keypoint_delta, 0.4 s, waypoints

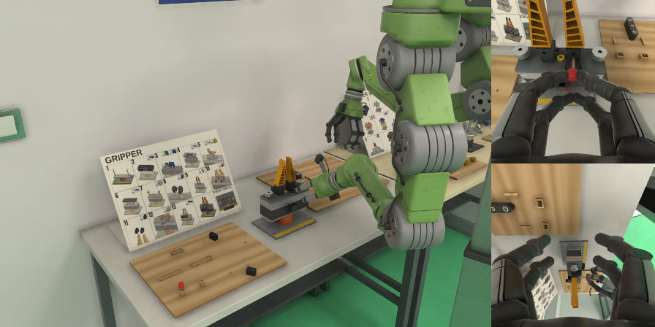R 324 533 1413, -21 97 -15, 59 0 -81, 60, tips 19 -38 146, 18 38 147, -18 38 146, -18 -38 146. L 177 631 1221, -49 59 65, 80 0 60, 7, tips 18 10 146, 18 -13 145, -18 -3 146, -18 6 146. Base. Camera 762, -1 40 92, 100 2 0

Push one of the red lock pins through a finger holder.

R500500500497500504503500497t500500500i500500500m500499500r500500500 L497505508489492497500492505t500477487i500531482m500532477r500468479 B500500500
